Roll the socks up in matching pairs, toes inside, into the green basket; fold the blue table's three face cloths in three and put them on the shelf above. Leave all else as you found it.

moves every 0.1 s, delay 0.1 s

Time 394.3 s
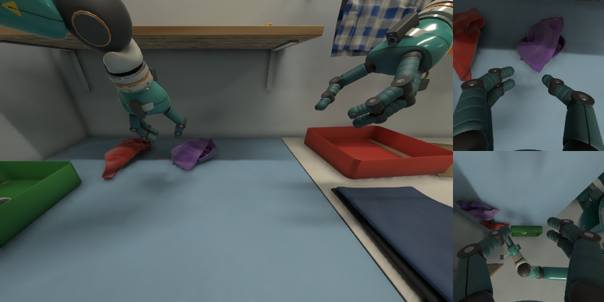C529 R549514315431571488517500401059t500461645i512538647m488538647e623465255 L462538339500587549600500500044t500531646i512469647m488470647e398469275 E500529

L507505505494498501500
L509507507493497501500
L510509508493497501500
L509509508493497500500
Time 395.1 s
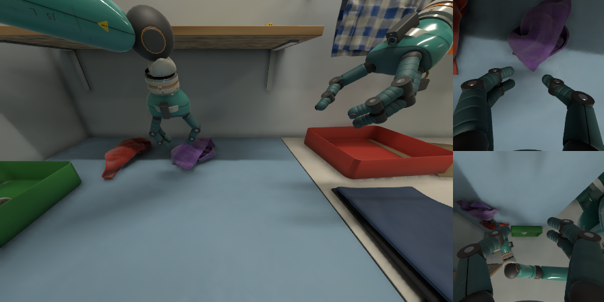C529 R549514315431571488517500401059t500461645i512538647m488538647e623465255 L468545344496595531600502507044t500531646i512469647m488470647e411472282 E500529

L505512507493497500500
L504513507493497500500
L502513507494498500500
L501513507494498500500
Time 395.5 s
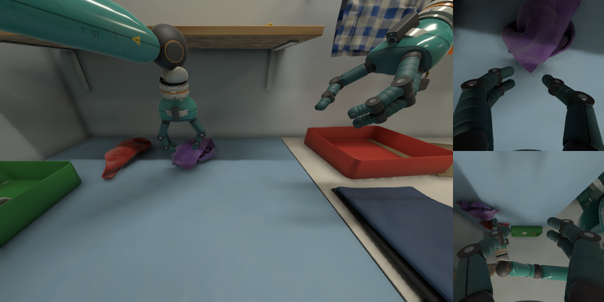C529 R549514315431571488517500401059t500461645i512538647m488538647e623465255 L470551347494598519599504511044t500531646i512469647m488470647e422477285 E500529

L501513506494497500500
L501513506494497500500
L500513506495498500500
L500514506495498499500
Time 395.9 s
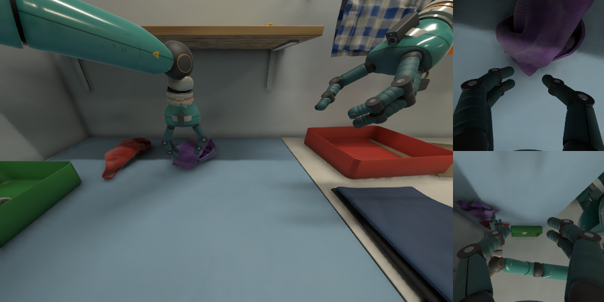C529 R549514315431571488517500401059t500461645i512538647m488538647e623465255 L470557350493599510599505515044t500531646i512469647m488470647e431481286 E500529

L500514504495499499500
L500514503496499500500
L501514502
L501515501499500500500
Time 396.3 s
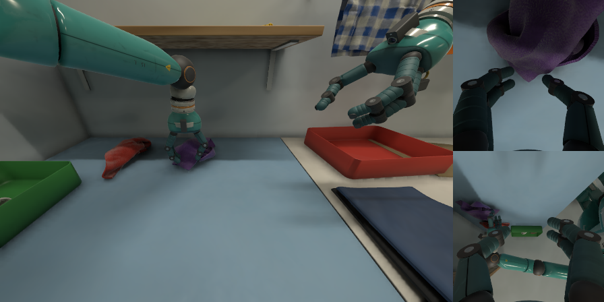C529 R549514315431571488517500401059t500461645i512538647m488538647e623465255 L470562351494600504599505516044t500531646i512469647m488470647e438485285 E500529

L499514500499500500500
L499512500499500500500
L500509500
L500506500
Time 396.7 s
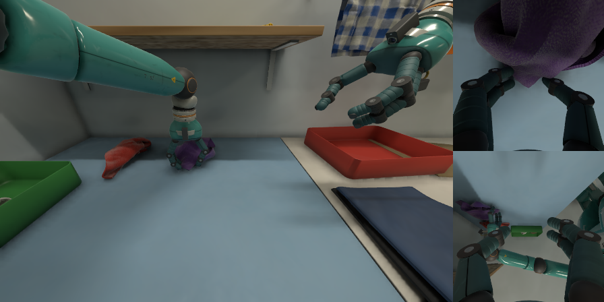C529 R549514315431571488517500401059t500461645i512538647m488538647e623465255 L470568351494600502599505516044t500531646i512469647m488470647e444489284 E500529

L500503500i500501500
L500503500
Lt500501500
hold
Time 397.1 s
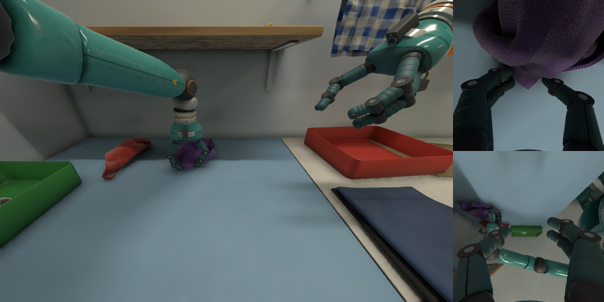C529 R549514315431571488517500401059t500461645i512538647m488538647e623465255 L471568351494600503599505516043t500530645i512469646m488470647e444489284 E500529

Lt500496500i500504500m500505500
L500502500i500505500
Lt500496500m500505500
L499502500499500501500t500495500i500505500m500505500
Li500505500m500505500
